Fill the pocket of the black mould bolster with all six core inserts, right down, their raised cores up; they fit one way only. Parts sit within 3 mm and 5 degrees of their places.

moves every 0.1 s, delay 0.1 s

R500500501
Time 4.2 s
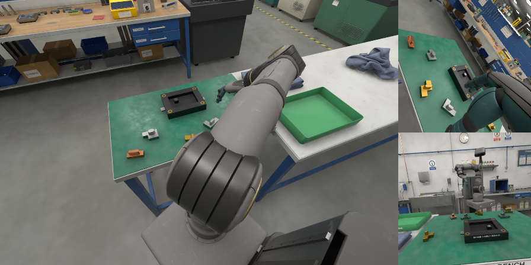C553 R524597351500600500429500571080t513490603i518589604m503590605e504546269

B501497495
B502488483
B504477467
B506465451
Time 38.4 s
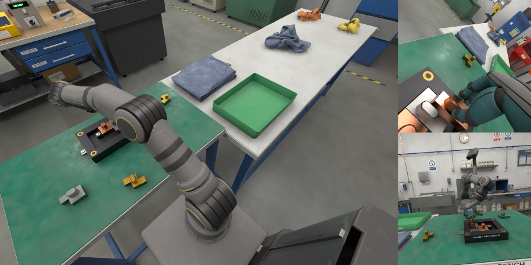C553 R416628368500600499571500571008t513527605i520547606m505547605e468568312

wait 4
R501498499
hold
hold
hold
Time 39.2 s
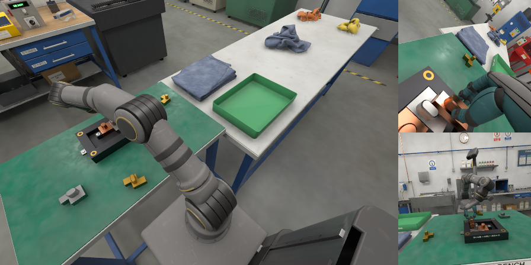C553 R416628368500600500571500571008t513527605i520547606m505547605e468568312

R501499500501500500500t501519493i498489495m500493497
R502500500503501499500
R502501499504502498500
R502501499503502497500
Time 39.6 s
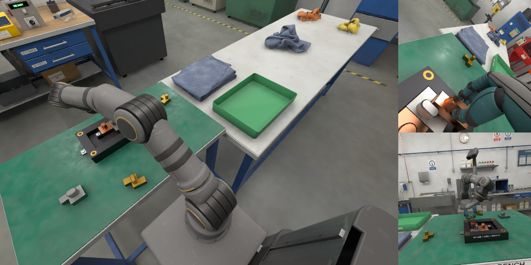C553 R416629368500600502571499570008t512527605i521546605m506548606e468568311

R501501500
R501501500
R501502500
R501502500t504519493
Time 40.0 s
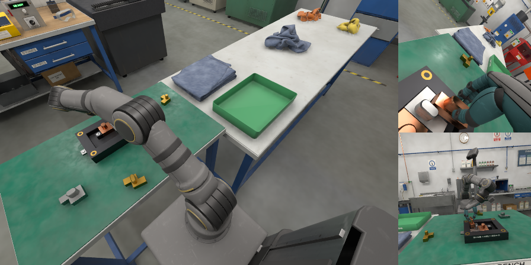C553 R416630368503600504572496569008t512527605i521546605m506548606e467569311

R500502500
R500503500
R501505500
R501507500
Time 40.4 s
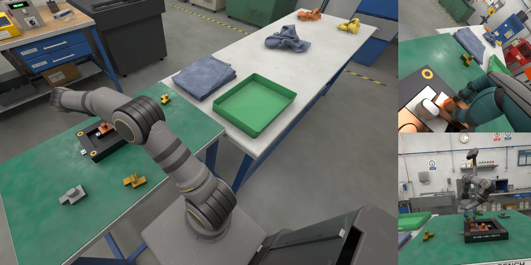C553 R416631368503600504572496569008t512527604i521546605m506548606e467569311

R500498500
hold
hold
hold
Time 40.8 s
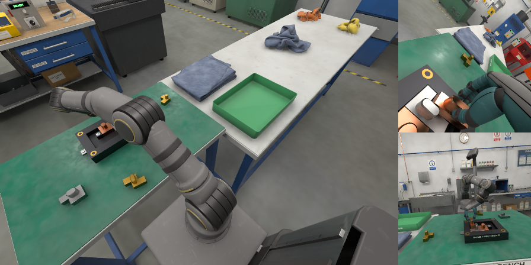C553 R416630367503600504572496569008t512527604i521546605m506548605e467569311

hold
R501499501
R501499501500502500500
R501499501501505500500t505519493i497489495m499492496
R501500500501507500500
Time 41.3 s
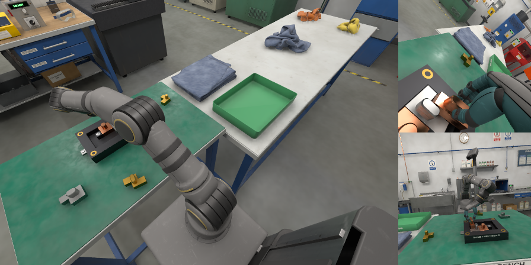C553 R416630368503600503572496569008t512527604i521546605m506548605e467569311

R501500500500508500500
R501500501500507501500
R501500501
R501501501
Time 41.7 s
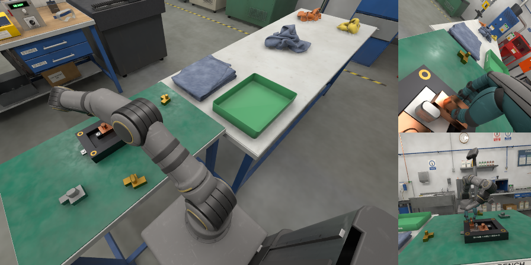C553 R417631368503600504578496562008t513526605i521546605m506548605e465571312

R501503501
R501506501
R501507501
R501506501
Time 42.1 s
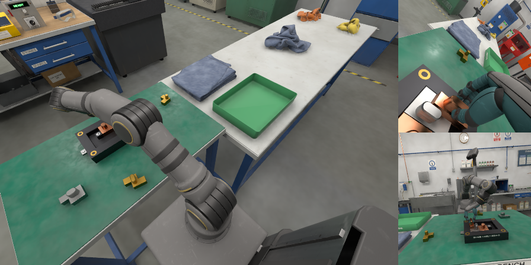C553 R417632368502600504579496561008t513526605i521546605m506548605e465572312

R501505501500499500500
R501505501
R501503501
R501502501t503511497i498494498m500496498
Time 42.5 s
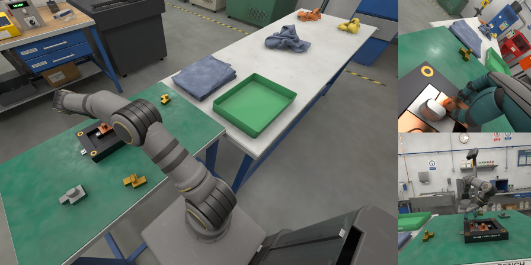C553 R417635368502600504578496562008t513526605i521546605m506548605e465572312

Rt500501500i500499500m500499500
Rt500499500i500501500m500501500
Rt500499500i500502500m500502500
Rt500499500i500503500m500503500
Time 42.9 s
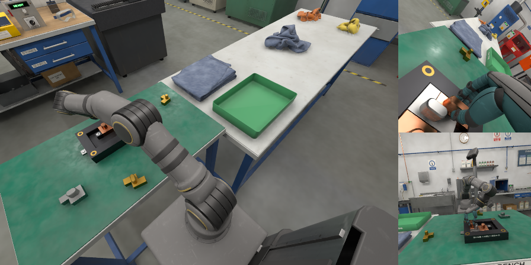C553 R417635368502600504578496562011t512524605i521547605m506548605e465572313

Rt500498500i500503500m500503500
Rt501495499i500508500m500507500
Rt501496499
Rt500499500i499506500
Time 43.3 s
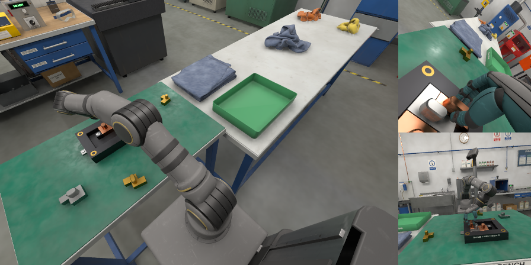C553 R417635368502600504578496562020t513520605i521552605m506554605e465572312

Rt500502500
hold
Rt500502500
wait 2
R500491500
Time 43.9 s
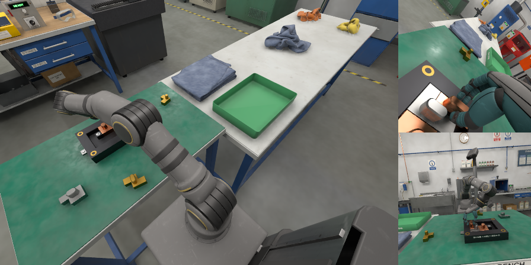C553 R417635368502600504578496562022t513522605i520556605m506556605e465572312

R500483500
R500475500
R501476501t500498500i500503500m499503500
R505483505t500497500
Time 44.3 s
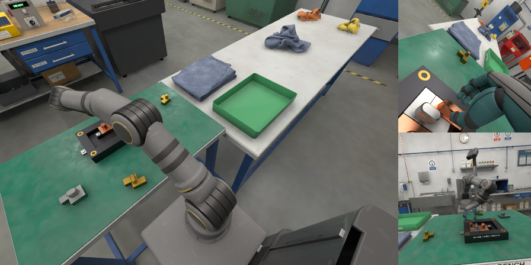C553 R416630368502600504578496562022t513522605i520556605m506557605e465571312

R512491513i500503500
R526497529499500500500
R539499545499499501500
R550500558
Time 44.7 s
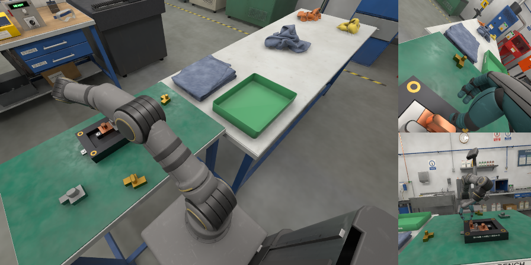C553 R423627376502600503578496562028t513519605i520560605m505559605e469569314

R555500564499498501500e525499523
R557499566499498501500e524505526
R557500566498498501500e523511528
R555506564499498501500
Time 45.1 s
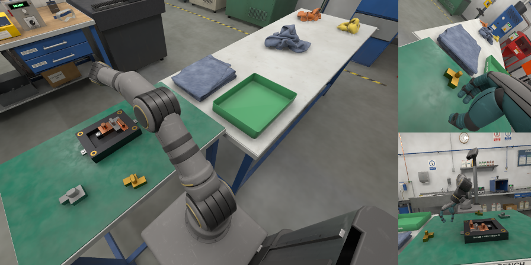C553 R442627398501600501577499564028t513519605i520560605m505559605e477570322

R551512559499498501500
R539517545
R526517530
R512512514
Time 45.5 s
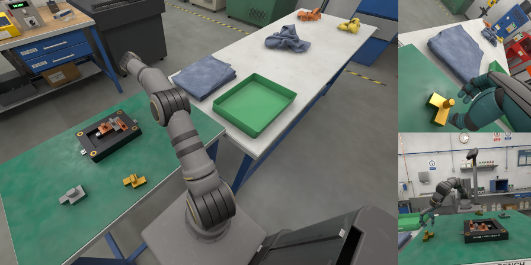C553 R457632415500600500576500565028t513519605i520560605m505559605e481577330

hold
R500502501
hold
hold
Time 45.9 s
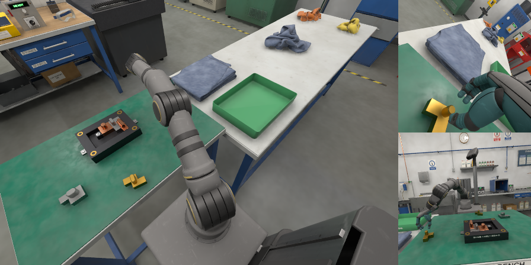C553 R458633416500600500576500565028t513519605i520560605m505559605e481578331

hold
hold
hold
R499500499
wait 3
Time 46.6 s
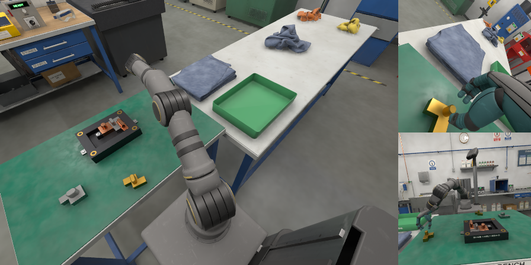C553 R457633416500600500576500565028t513519605i520560605m505559605e481578331

hold
R501507501
R501515501
R502521501499499500500
R501519500t500504500i500498500m500497500
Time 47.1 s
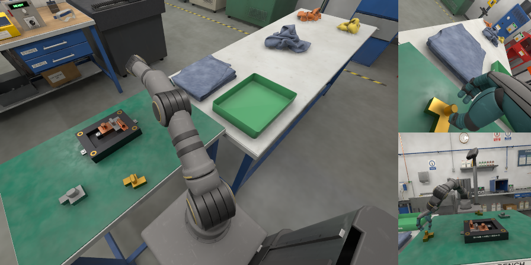C553 R458636416500600500576500565028t513519605i520560605m505559605e481579331

R501513500t500506500i500495500m500495500
Rt500506500m500495500
Rt500505500i500495500m500495500
Rt500505500i500495500m500495500
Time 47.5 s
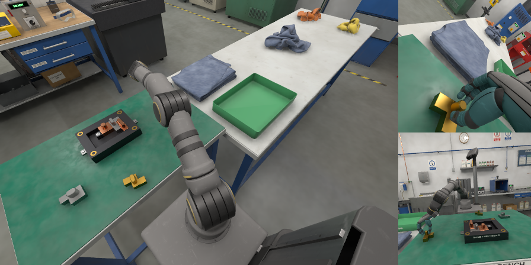C553 R458641416500600499575500566018t513524605i520556605m505555605e481580332

Rt500502500i500495500m500495500
Rt500499500i500495500m500494500
Ri500495500m500494500
Ri500495500m500494500
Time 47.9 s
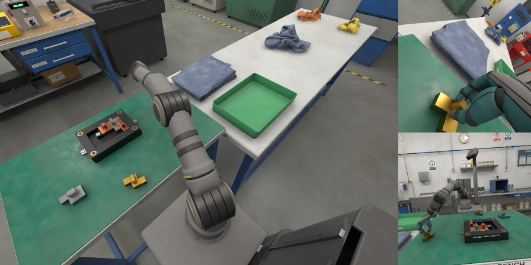C553 R458641416500600499575500566012t513526605i520550605m505549606e481580332

Rt500502499i499499500m500499499
Rt500510497i499497498m500497497
Rt501517495i498495497m500494496
Rt501518494i499493497m500493496
R500498500t501513496i499495498m500494497
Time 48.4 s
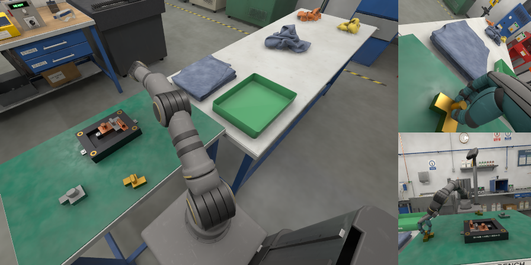C553 R458641416500600499575500566008t513526604i520548605m505547605e481580332

R500495501
R500487501m499493497
R500478500t501514496i498494498
R497467497501497501500t501515495i498493498m499492496
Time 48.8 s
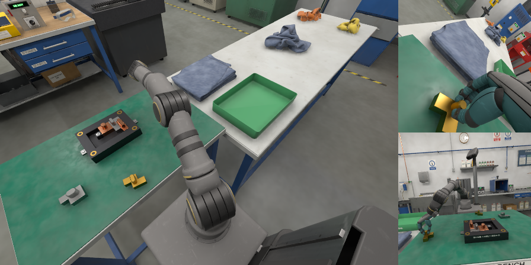C553 R458639416500600499575500566008t513527604i520548605m505547605e481579331

R493458493500492501500t501517494i498492497m500491495
R484453486500481501500t501517494i499491497m500490495
R476453479500471500500
R468459472500462501500
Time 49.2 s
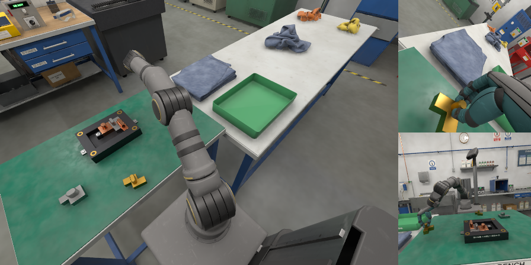C553 R454626413499600499566501575008t513527604i520548605m506547606e484570326

R465466469500459501500e522463471
R464478468500457501500
R463489468500457501500
R463496468500456501500
